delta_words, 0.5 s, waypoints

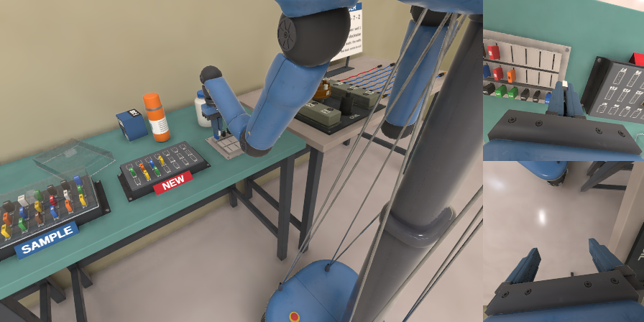R 674 567 1002, 0 100 0, -74 0 67, 94. L -128 503 893, -1 100 5, -83 1 -56, 8. Base. Camera 614, -4 60 80, 100 6 0

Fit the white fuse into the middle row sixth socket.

R right 0 L left 126 down 1 near 58 tipnear 3 tipright 1 close 8 B500500500
